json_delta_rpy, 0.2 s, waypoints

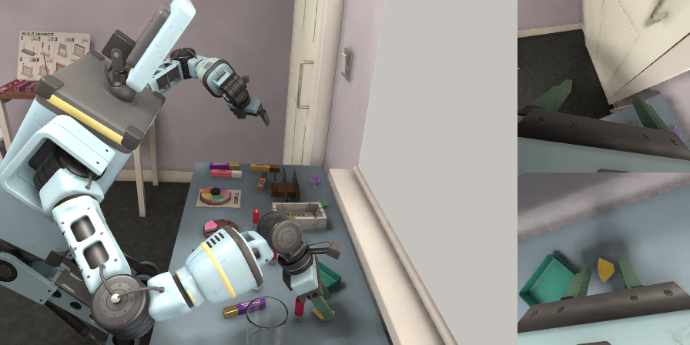R 645 -402 818, 53 -4 -84, -7 -100 0, 48. L 500 418 943, 35 59 -72, 86 -52 0, 110. Base. Camera 457 -1061 1450, 4 90 -44, 100 -3 4

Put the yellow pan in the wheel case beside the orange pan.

{"right": {"position": {"x": -3.0, "y": -0.1, "z": -13.0}, "grip": 0.40}, "left": {"position": {"x": -0.1, "y": -0.1, "z": 0.0}}, "base": {"forward": 0.0, "left": -0.1, "turn_left": 0.0}}
